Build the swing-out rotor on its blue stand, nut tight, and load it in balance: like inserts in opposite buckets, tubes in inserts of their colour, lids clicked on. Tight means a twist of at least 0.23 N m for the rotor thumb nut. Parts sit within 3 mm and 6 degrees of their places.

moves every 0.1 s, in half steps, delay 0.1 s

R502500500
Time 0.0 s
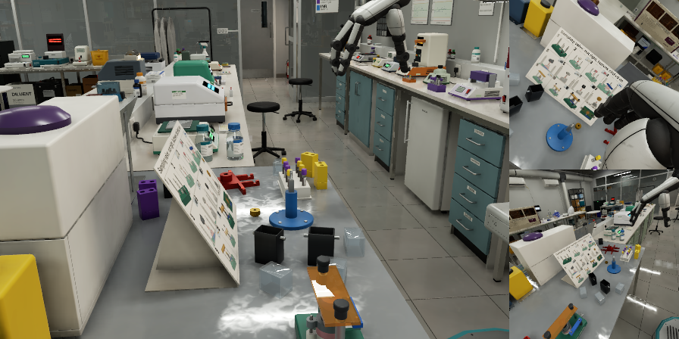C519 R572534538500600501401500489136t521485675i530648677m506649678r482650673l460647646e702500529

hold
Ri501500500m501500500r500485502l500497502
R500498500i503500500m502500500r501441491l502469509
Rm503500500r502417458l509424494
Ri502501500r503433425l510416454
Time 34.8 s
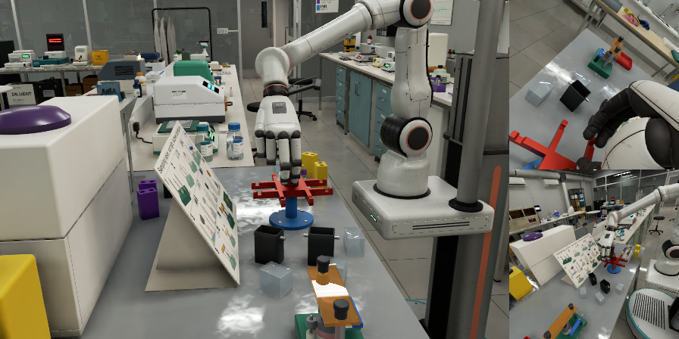C519 R518597524500600501502501400028t523547675i534595678m509595678r486557594l470555584e606500583

R517502547t497489502
R537502534t501489502
R549500512t505493502
R548498487t507498501
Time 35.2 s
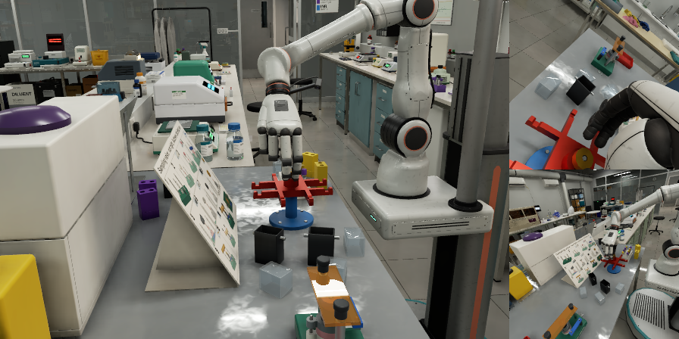C519 R521598532500600500502500400040t515534676i534595678m509595678r486557594l470555584e610500584

R531498466t507502500
R511500455t506506500
R483500459t503508499
R462498470t499510499
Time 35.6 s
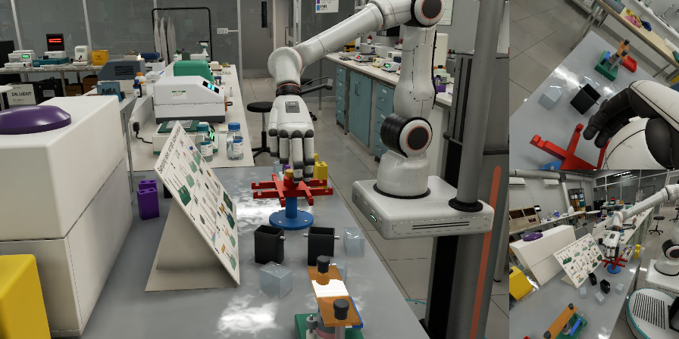C519 R526598524500600501502501400042t528532678i534595678m509595678r486557594l470555584e613500584

R445500491t495508499
R437500514t491503499
R456500545t492499500
R490500566t497497500
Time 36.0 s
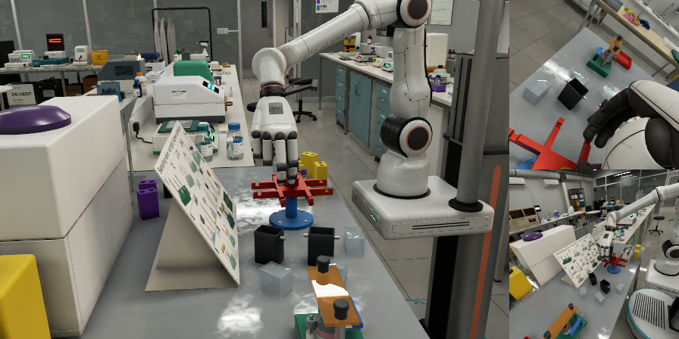C519 R515598526501600501502501400033t521541676i534595678m509595678r486557594l470555584e603500582

R529498560t500497500
R549498543
R540500522
R515500508
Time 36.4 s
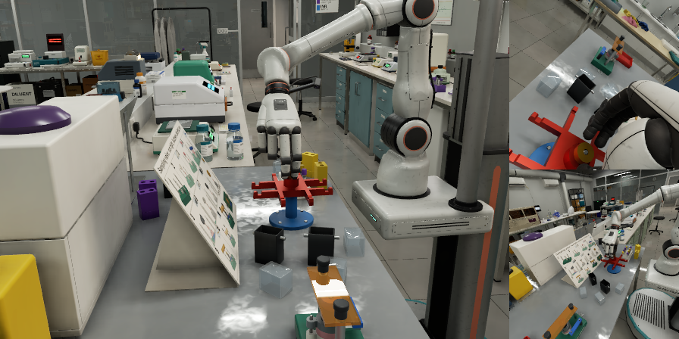C519 R521598535500600499502499400036t521538676i534595678m509595678r486557594l470555584e610500584

hold
hold
R521500482
R538500464
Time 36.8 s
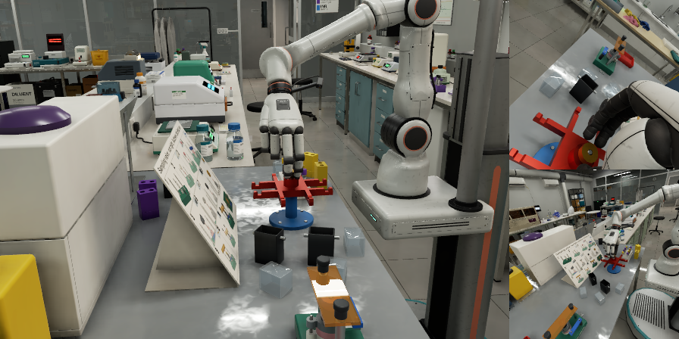C519 R522598535500600500502500400036t521538676i534595678m509595678r486557594l470555584e612500584

R530498454
R510498451t500503500
R483498459
R462498470t497505499
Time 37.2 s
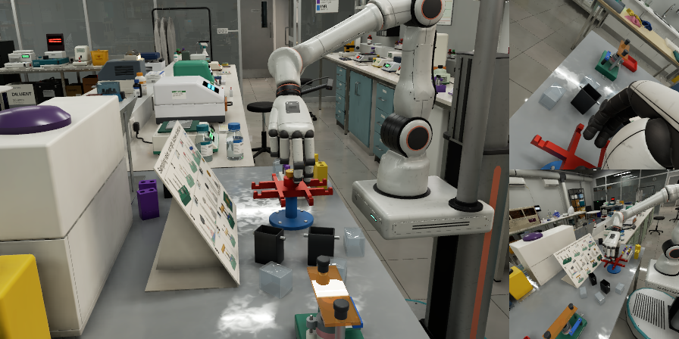C519 R526598524501600501502501400038t526536677i534595678m509595678r486557594l470555584e613500584

R451498497498500501500t495504499
R452500519t492500500
R470500540t494496501
R492500551t495492502
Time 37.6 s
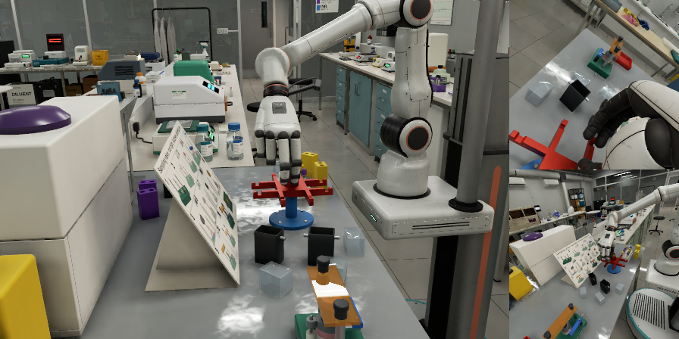C519 R518598524500600500502500400028t521546675i534595678m509595678r486557594l470555584e607500583

R517500547t499490502
R539502534t501490502
R556500514t505493501
R557500501t507498501
